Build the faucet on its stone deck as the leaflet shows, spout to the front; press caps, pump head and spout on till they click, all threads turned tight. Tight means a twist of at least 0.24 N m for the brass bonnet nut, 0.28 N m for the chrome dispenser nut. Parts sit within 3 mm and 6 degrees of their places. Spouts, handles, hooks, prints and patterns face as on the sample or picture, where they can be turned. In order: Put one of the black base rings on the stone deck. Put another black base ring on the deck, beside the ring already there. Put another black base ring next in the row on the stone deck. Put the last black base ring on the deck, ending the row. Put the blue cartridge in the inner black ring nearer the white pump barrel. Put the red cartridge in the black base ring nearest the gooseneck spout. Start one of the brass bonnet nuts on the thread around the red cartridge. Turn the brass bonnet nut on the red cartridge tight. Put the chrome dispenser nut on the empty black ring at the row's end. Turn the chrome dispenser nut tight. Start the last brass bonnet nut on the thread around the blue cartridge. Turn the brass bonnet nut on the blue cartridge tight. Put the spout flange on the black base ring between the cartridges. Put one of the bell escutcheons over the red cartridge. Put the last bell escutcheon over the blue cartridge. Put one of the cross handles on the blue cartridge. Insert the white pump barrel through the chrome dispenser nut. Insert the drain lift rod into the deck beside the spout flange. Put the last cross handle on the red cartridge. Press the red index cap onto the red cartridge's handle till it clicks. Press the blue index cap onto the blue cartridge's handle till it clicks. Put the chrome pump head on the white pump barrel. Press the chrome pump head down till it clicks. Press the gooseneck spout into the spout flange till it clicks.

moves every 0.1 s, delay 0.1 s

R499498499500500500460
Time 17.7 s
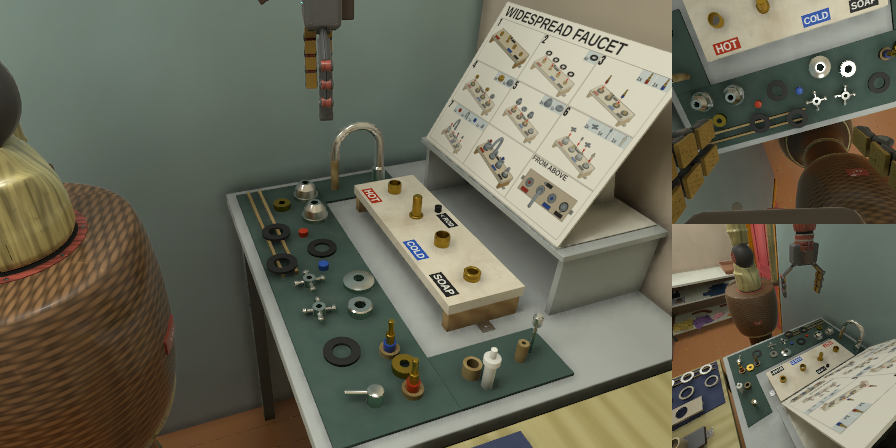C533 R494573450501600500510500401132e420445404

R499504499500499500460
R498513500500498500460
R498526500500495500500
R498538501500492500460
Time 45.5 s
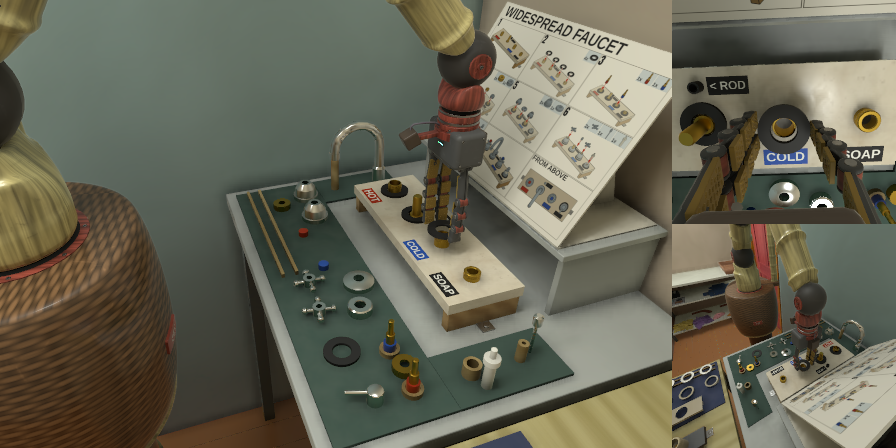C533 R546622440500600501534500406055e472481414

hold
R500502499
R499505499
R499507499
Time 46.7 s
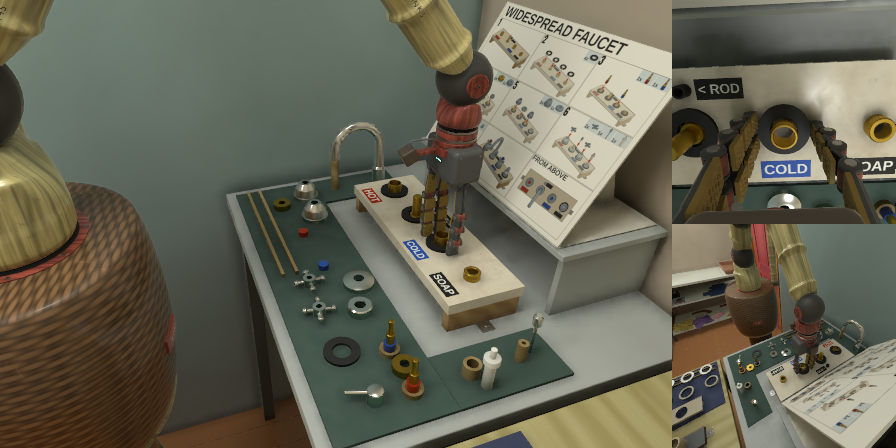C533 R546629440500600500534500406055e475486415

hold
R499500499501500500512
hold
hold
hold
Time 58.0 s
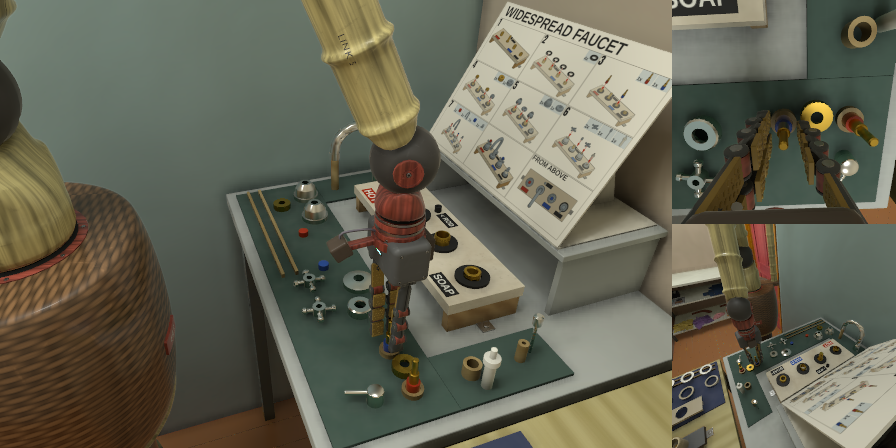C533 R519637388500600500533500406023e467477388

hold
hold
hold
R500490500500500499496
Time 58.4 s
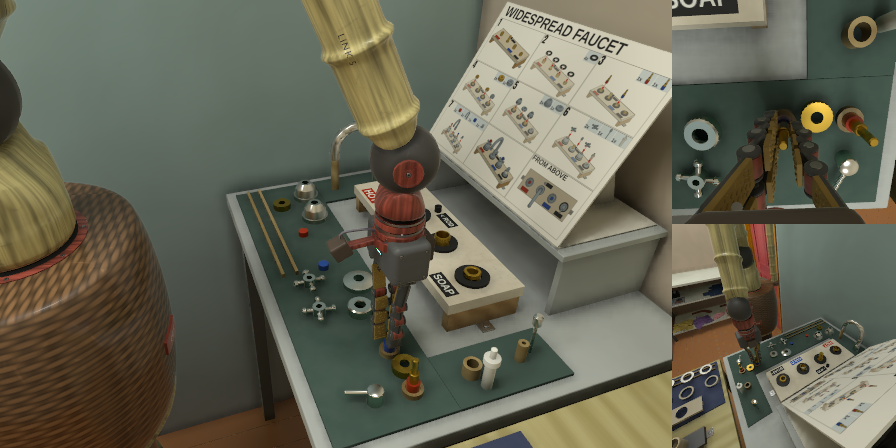C533 R519637389500600500533500406012e467477388

R500480501
R502471506
R506469513
R514474526
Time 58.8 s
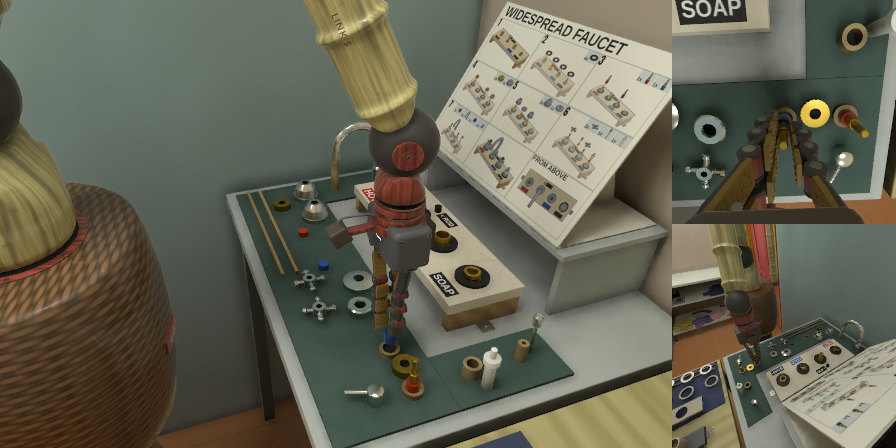C533 R520630390501600500533499406011e463472389

R519481537
R522484543
R522484545
R522484545
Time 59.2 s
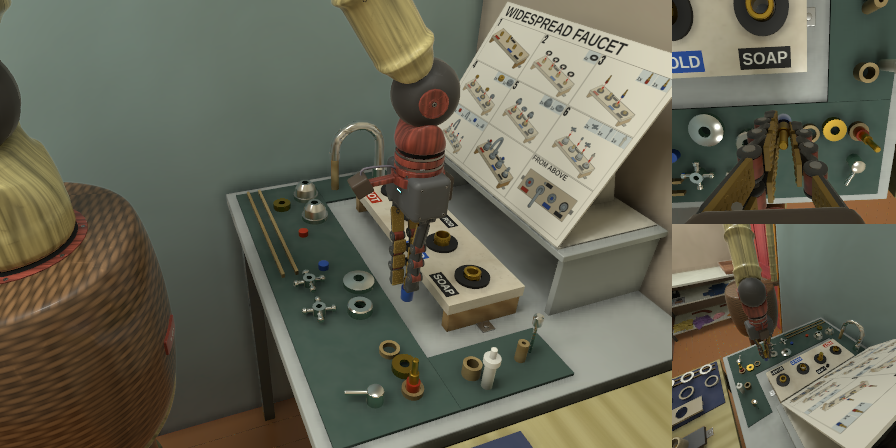C533 R529620407500600499533499406011e462470399

R522485544
R522486543
R522487543
R520491540
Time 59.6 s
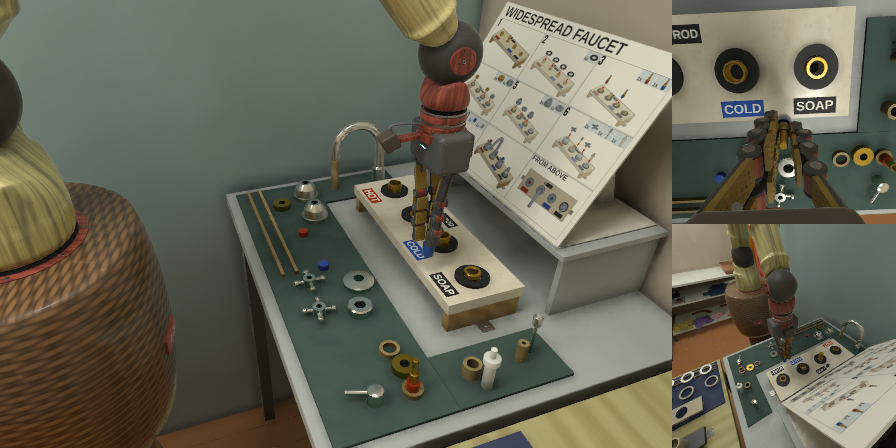C533 R538615424500600499533499406011e465472406

R517497534
R511504521
R505508510
R501505502
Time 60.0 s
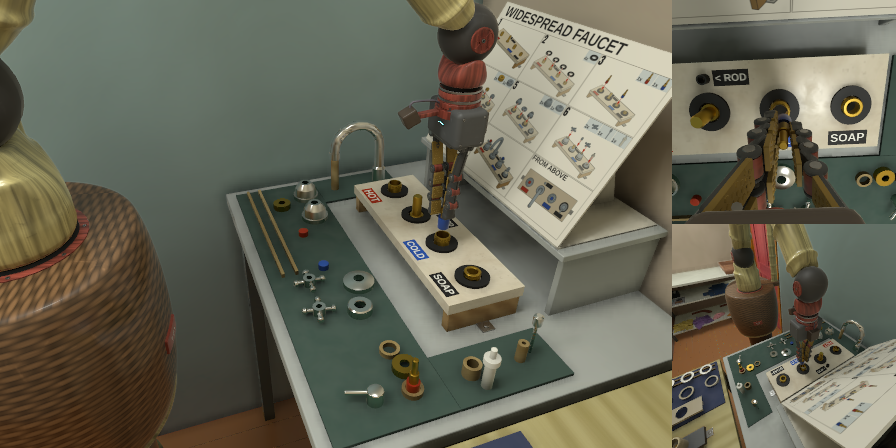C533 R546615439500600499533499406011e469478414

hold
hold
hold
R498503499
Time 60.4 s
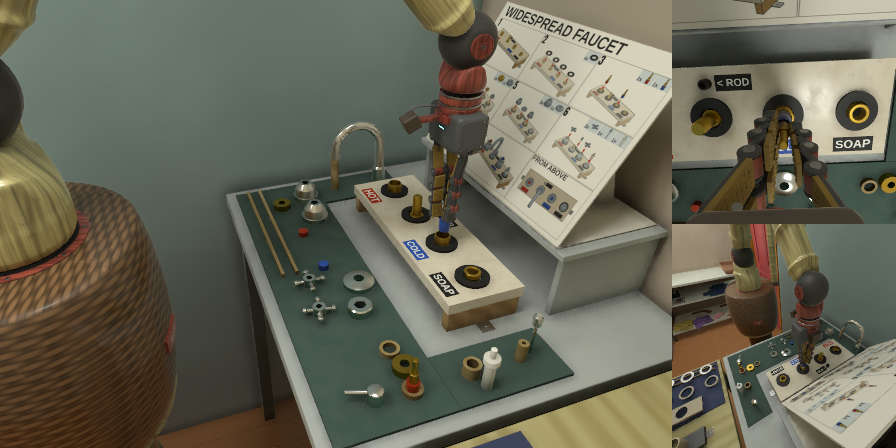C533 R546616440501600500533500406011e470478414

R498506499
R498507498
R499505498
R499506499
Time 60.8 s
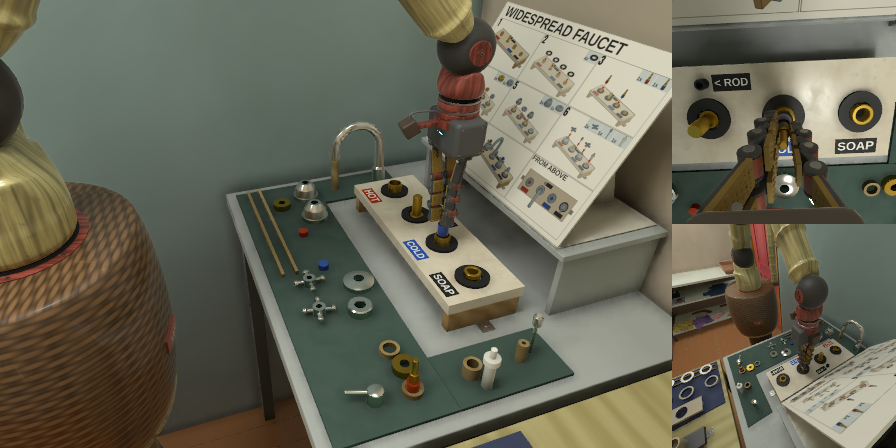C533 R546619440500600500533500406011e471480414

R499508499
R498508499
R498507499
R498506499
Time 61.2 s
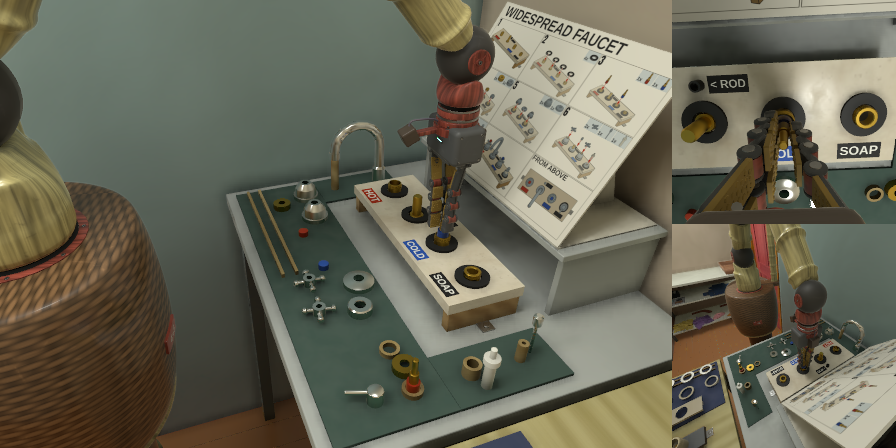C533 R546621440501600500533500406011e472481414

R498505499
R498505499
R497505498
R496505498
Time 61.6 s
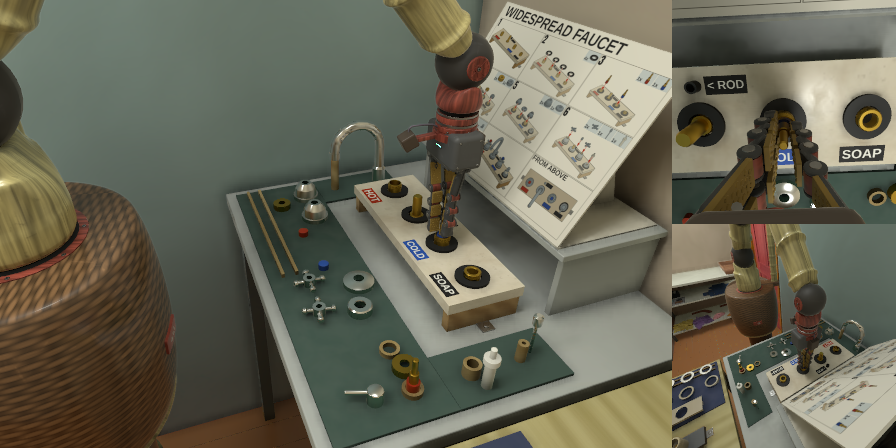C533 R546623440501600500533500406011e472482415

R496507498
R495509498
R495511498
R494512498
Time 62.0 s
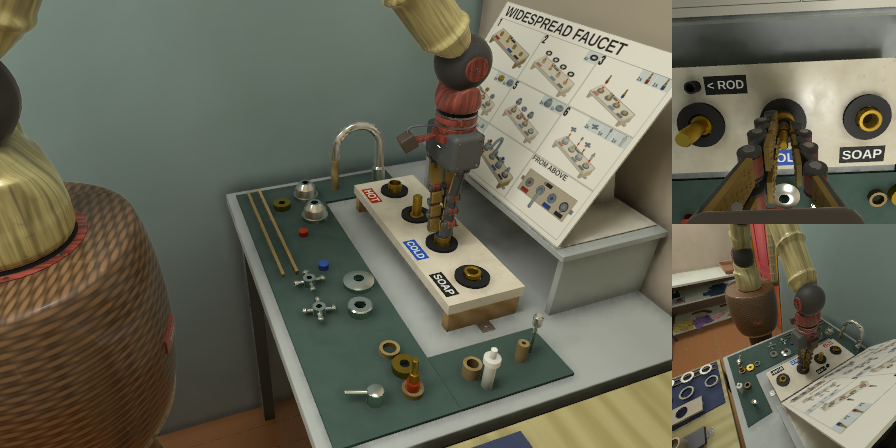C533 R546623440502600500533500406011e472482415

hold
hold
R497506498500500502512
R498500499
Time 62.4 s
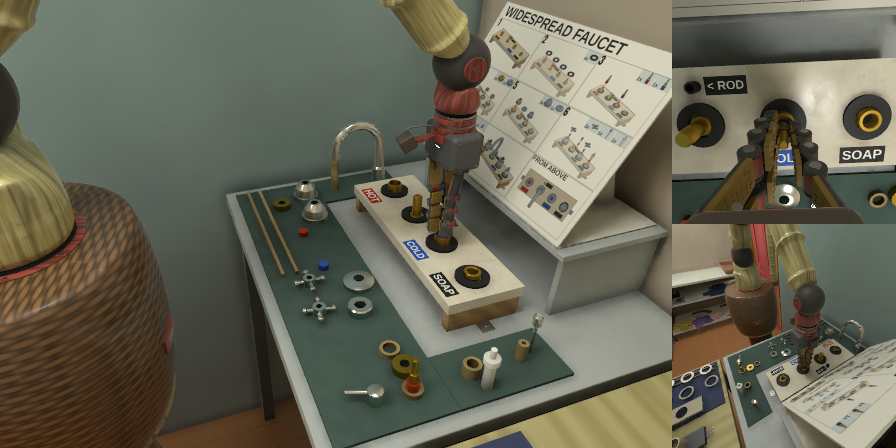C533 R546623440502600500533500406011e472482415

R499499499
R498499499500500500500
R498498499
hold
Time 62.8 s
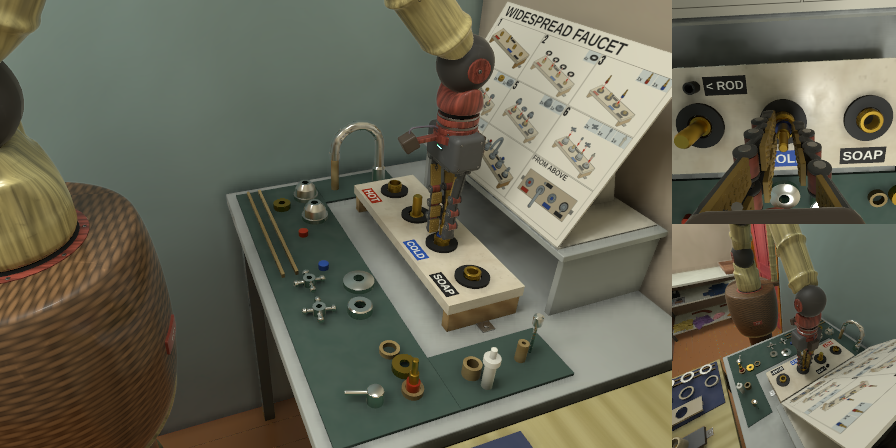C533 R546624440500600500533500406023e472482415

hold
hold
hold
hold
R499489499
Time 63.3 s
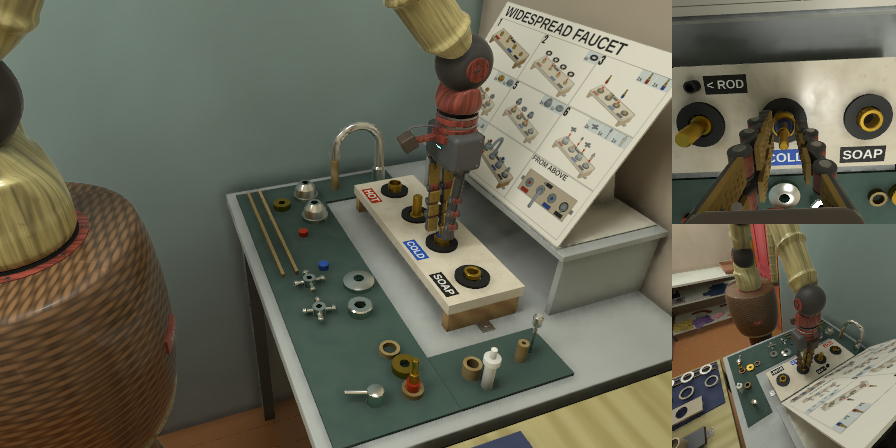C533 R546624440501600500533500406023e472482414

R499479499
R499468498
R497464495500500500504
R496469487
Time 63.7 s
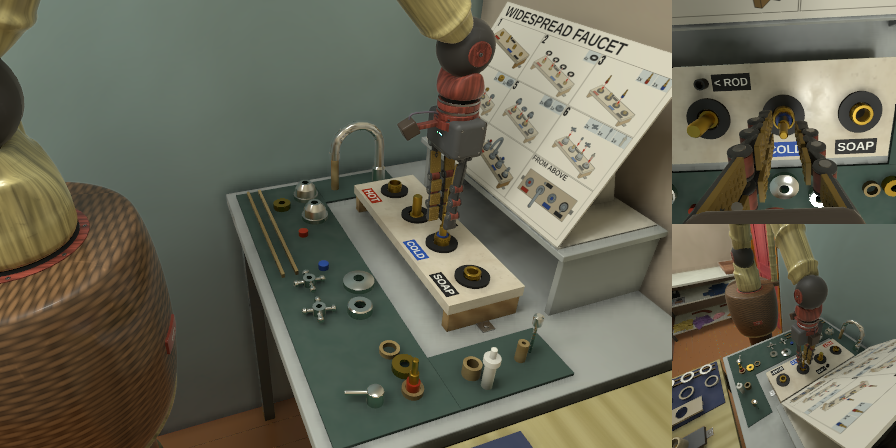C533 R546616440501600500533500406023e469478413

R493481476
R489495463
R488503453
R486507450
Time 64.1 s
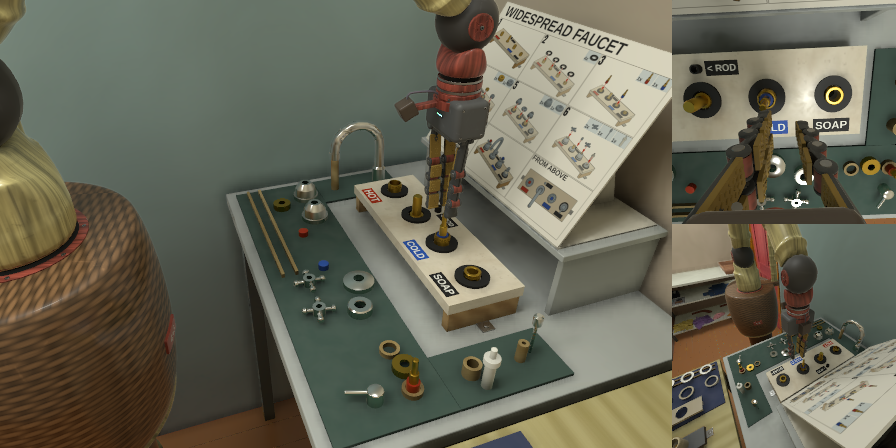C533 R542608427501600500533500406027e464470405

R485508450
R485509450
R485509450
R486509450
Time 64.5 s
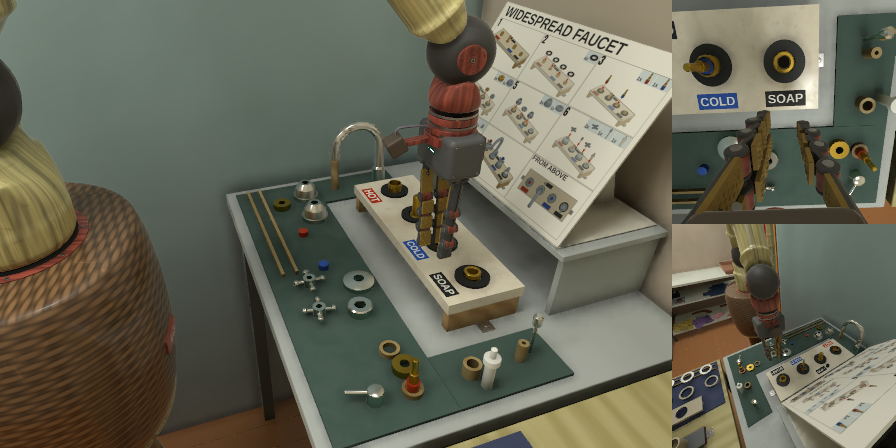C533 R536613406501600501533500406027e462469395

R485510450
R485510450
R486509451
R487509455
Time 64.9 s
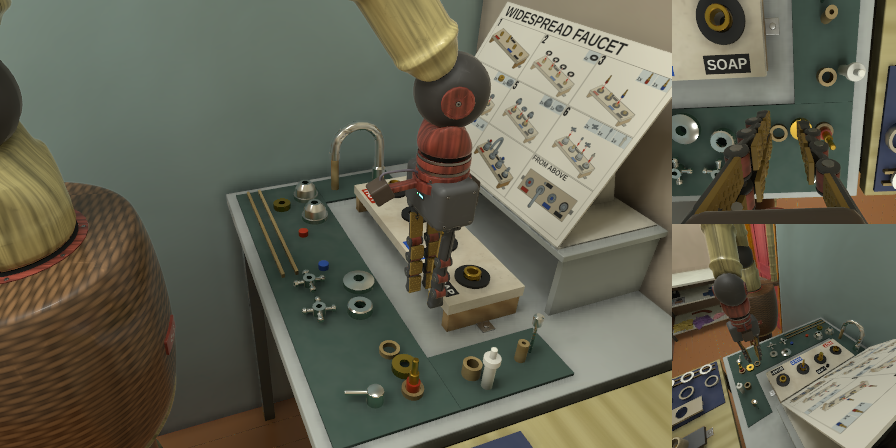C533 R530617384501600501533500406027e461469384

R488509461
R493510475
R496511488
R498507497
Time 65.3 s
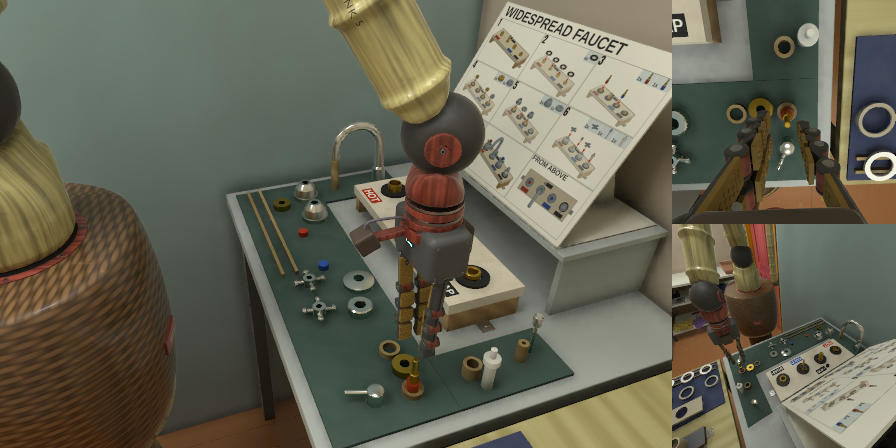C533 R526622370501600501533500406027e462471378

hold
R499498500500500500500
hold
hold
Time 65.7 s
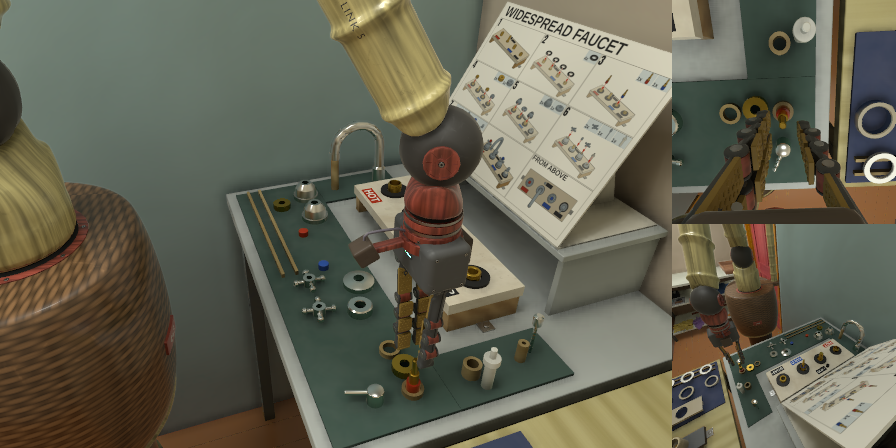C533 R526624370501600500533500406027e462471378

R500507501
R500515501
R499522501
R499522500
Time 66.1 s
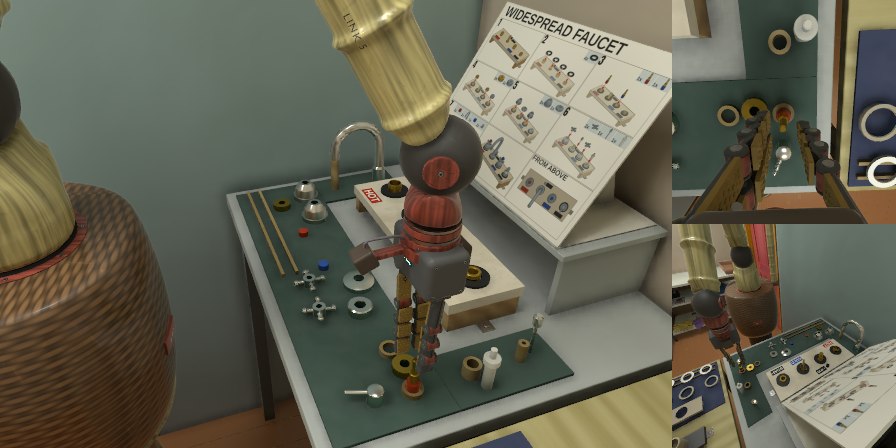C533 R526629370500600500533500406027e466475378

R498519500
R499512500500500500481
R499506500
hold
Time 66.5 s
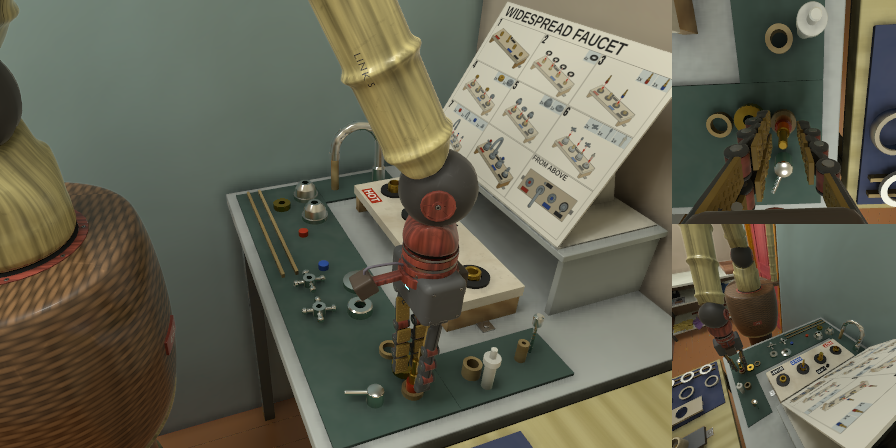C533 R526636370500600500533500406027e469479377

R498500500
hold
Re506499499
hold
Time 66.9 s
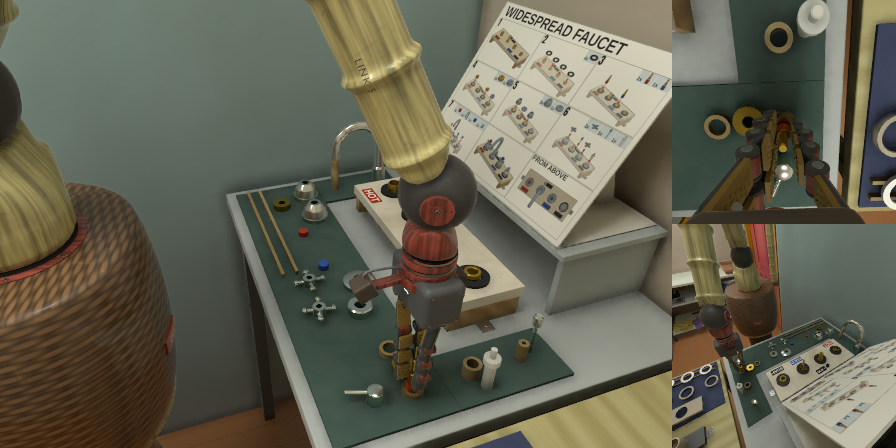C533 R526637370500600500533500406012e470479377

hold
R500498500500500499496
hold
hold
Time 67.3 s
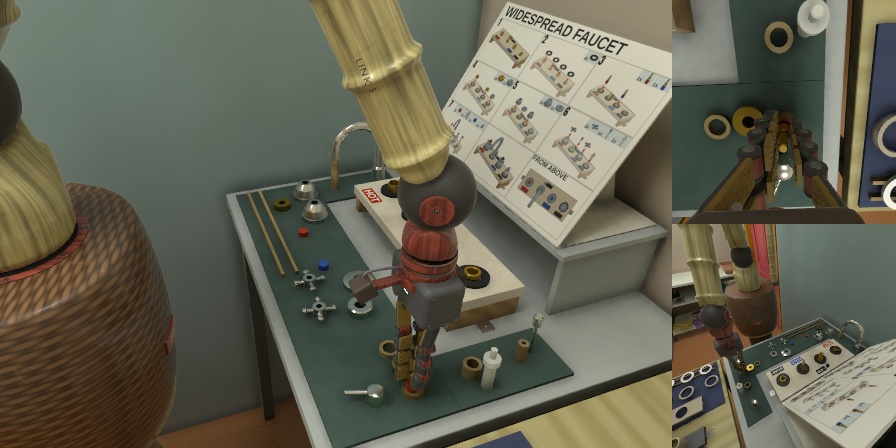C533 R526637370501600500533500406011e470479377

R499489500
R499479501
R499472507
R499472516
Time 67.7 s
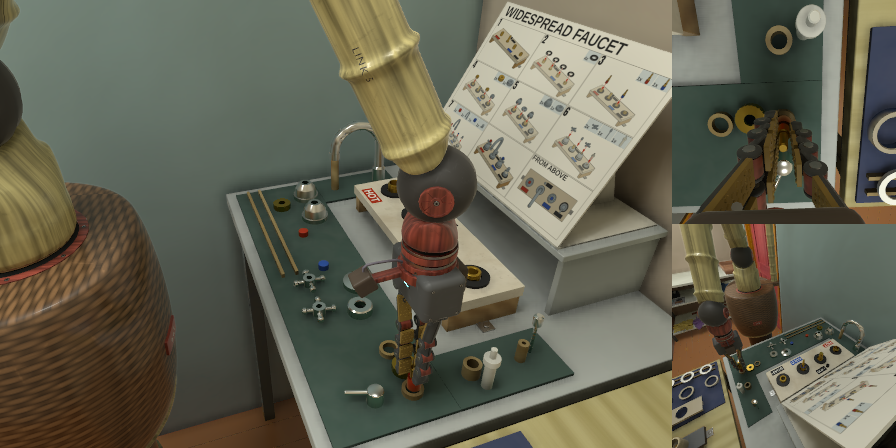C533 R526632370501600500533500406011e466474378

R500478530
R500487543
R501491551
R501491553
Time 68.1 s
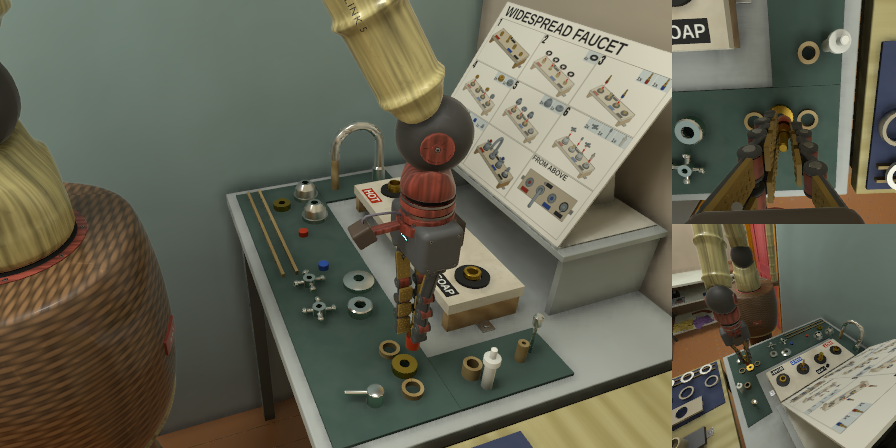C533 R526624385501600500533499406011e463470388

R500490553
R500491552
R500491552
R500491552
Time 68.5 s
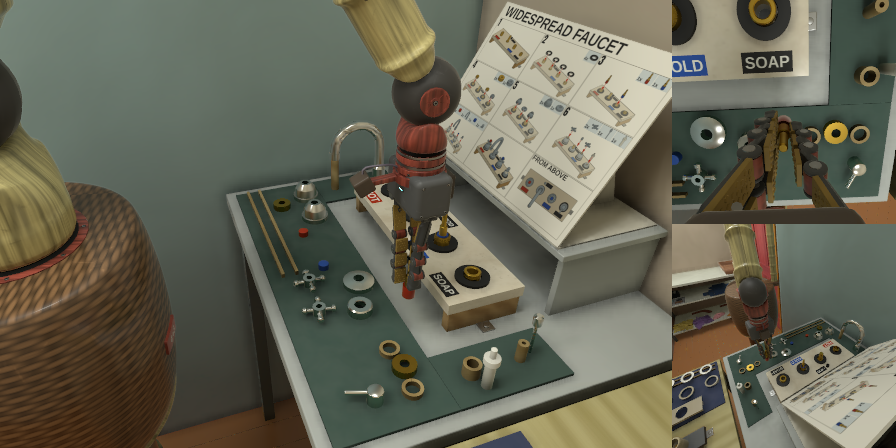C533 R527621408501600499533499406011e461469400

R501491552
R501491552
R500490551
R501490552501499500500
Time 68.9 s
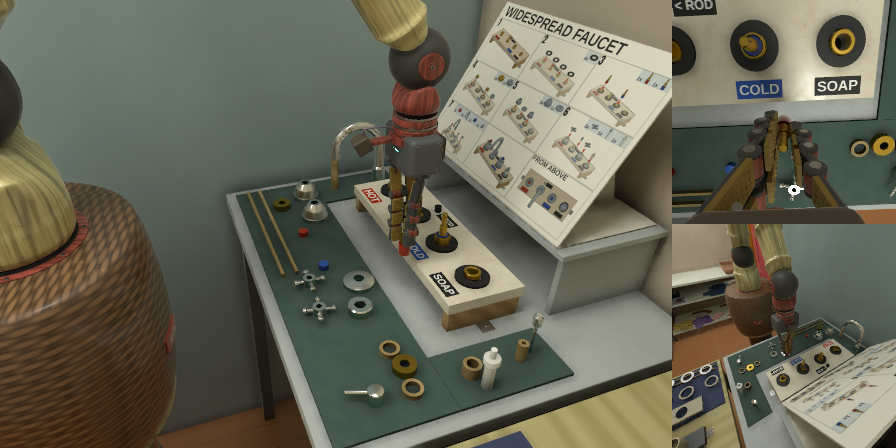C533 R528618428501600500533499406011e460470408

R500491552
R501491552
R501492551
R501493551
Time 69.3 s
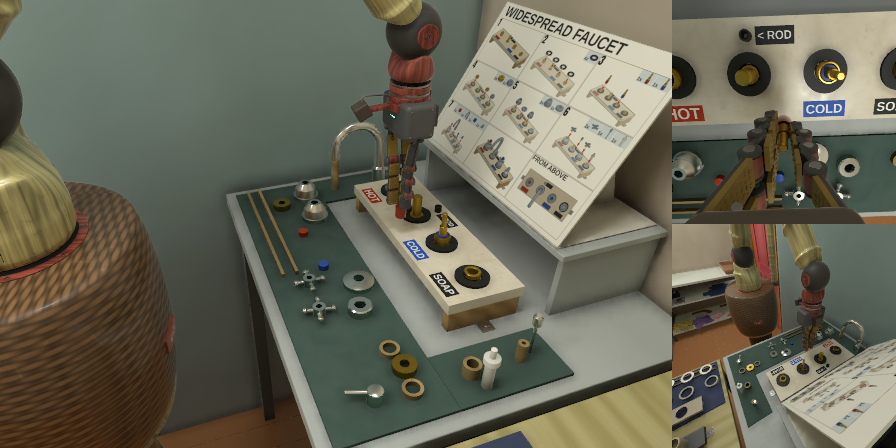C533 R528614452501600500534499406011e460472419

R501495552
R500496551
R500498546
R500500539501500500500
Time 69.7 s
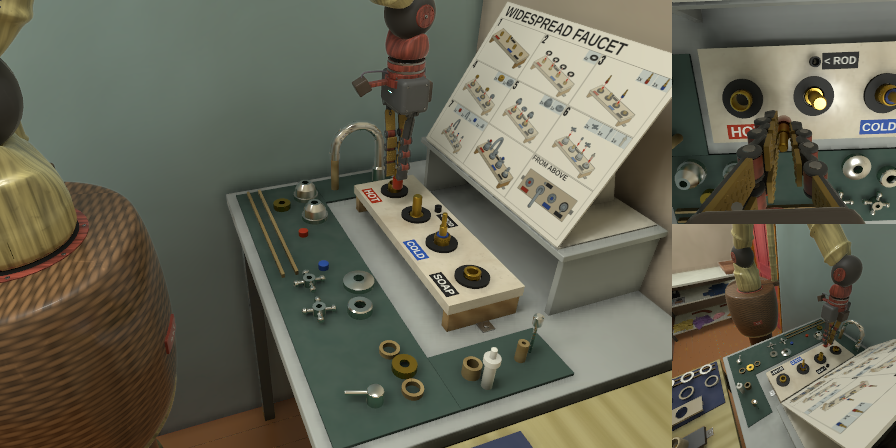C533 R529613477500600500534499406011e460478433

R500505524
R500508511
R499505503
R499501500
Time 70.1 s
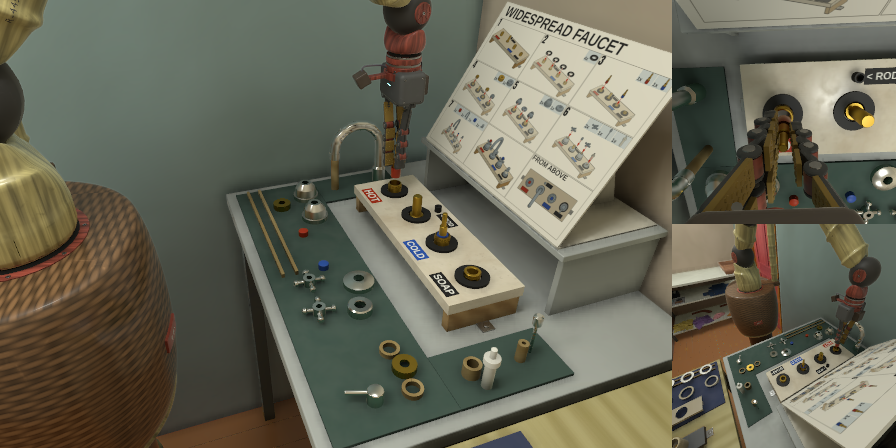C533 R530616487500600500534500406011e462482437

hold
hold
R499501498
R499505497
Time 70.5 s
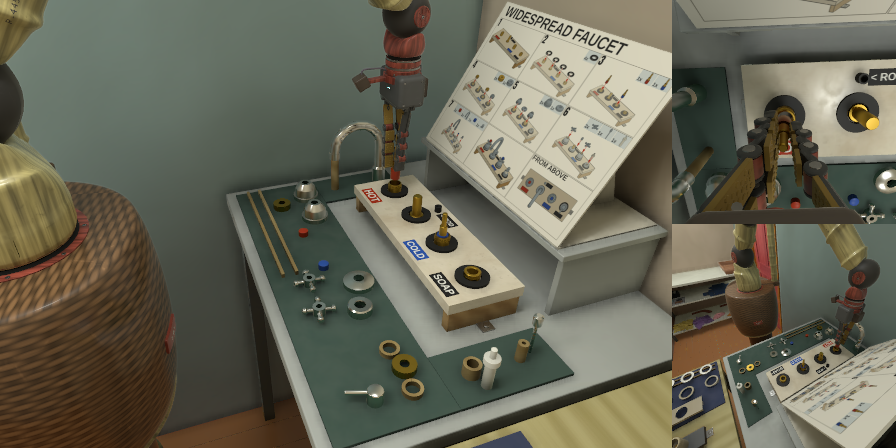C533 R530616487500600500534500406011e462482438

R499506497
R499505498
R499506499
R499508499
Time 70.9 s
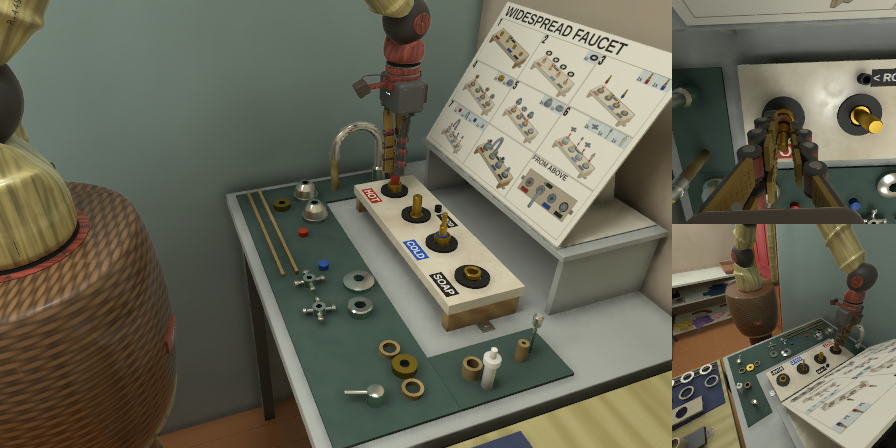C533 R530620487500600500534500406011e463484438

R499508499
R499507498
R498505498
R498505498
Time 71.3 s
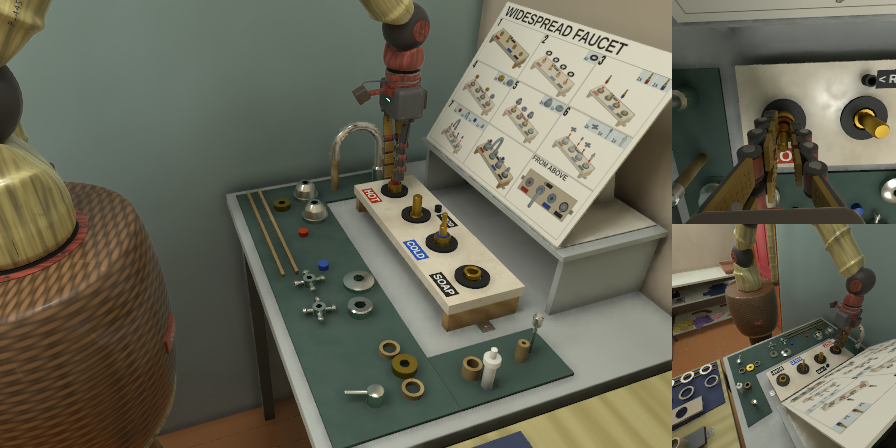C533 R530622487500600500534500406011e464486439

R498505498
R497505498
R497505497
R496506497
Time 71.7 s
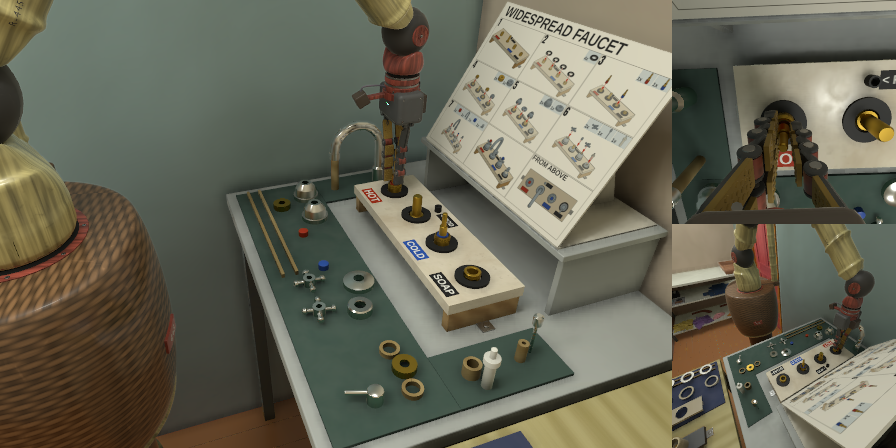C533 R530624487501600501534500406011e464486439

R496508497
R495510496
hold
hold
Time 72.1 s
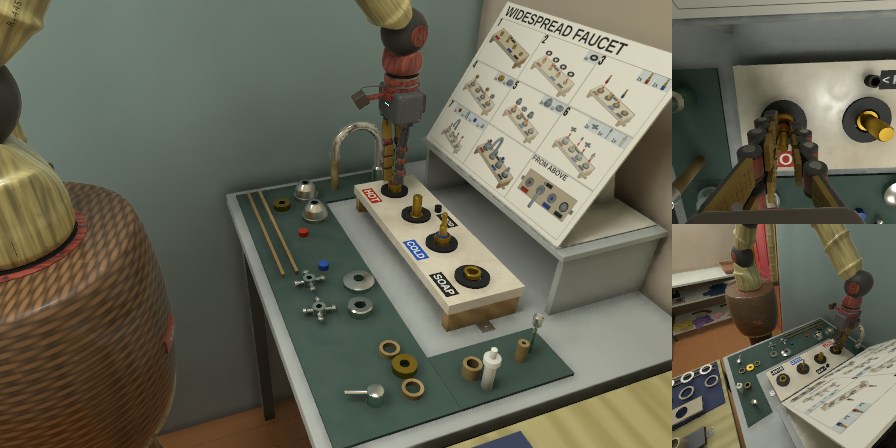C533 R530624487501600501534501406011e464486439

R497504497499500501512
R499499499
R499498499
hold
